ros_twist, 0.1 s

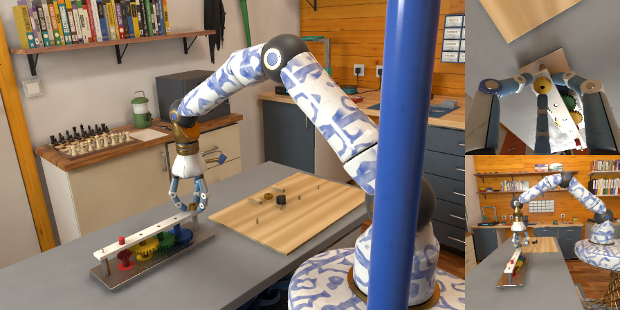R 551 192 93, 0 1 -100, -77 64 1, 35, tips 0 -25 146, 22 13 146, -22 13 147. Base. Camera -392 524 573, 85 -41 -33, -46 -89 -7

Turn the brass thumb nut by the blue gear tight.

twist: {linear: {x: -0.001, y: 0.003, z: 0.007}, angular: {x: -0.03, y: 0.02, z: 2.09}}
gripper: {position: 0.021}
thumb: {thumb_x: 0.000, thumb_y: 0.024, thumb_z: 0.000}
index: {index_x: 0.000, index_y: 0.000, index_z: 0.000}
middle: {middle_x: 0.000, middle_y: 0.000, middle_z: 0.000}
cmd_vel: {linear: {x: 0.000, y: 0.000}, angular: {z: 0.00}}
